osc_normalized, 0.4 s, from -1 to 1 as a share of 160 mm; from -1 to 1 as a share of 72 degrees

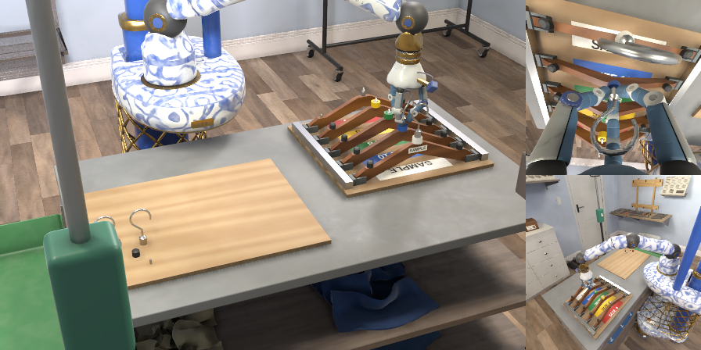R 451 486 122, 0 0 -100, -33 -94 0, 10, tips 0 -13 146, 13 6 146, -10 5 146. Base. Camera 1873 -360 921, -82 28 -51, 33 94 -2

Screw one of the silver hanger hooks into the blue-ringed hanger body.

[0.002, -0.001, 0.003, 0.003, 0.001, -0.111, 1.00, 0.000, 0.000, 0.000, 0.000, 0.000, 0.000, 0.000, 0.000, 0.000, 0.000, 0.000, 0.000]
